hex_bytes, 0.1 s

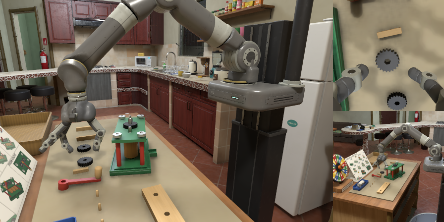R -306 331 710, 0 100 0, -99 0 -14, 67, tips 0 -46 176, 30 124 157, 0 44 178, -30 122 159. Base. Camera 412, 0 26 96, 100 0 0

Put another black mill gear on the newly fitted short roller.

8008018717FF7FF7078DC800800800800800800800800800800800800800800800
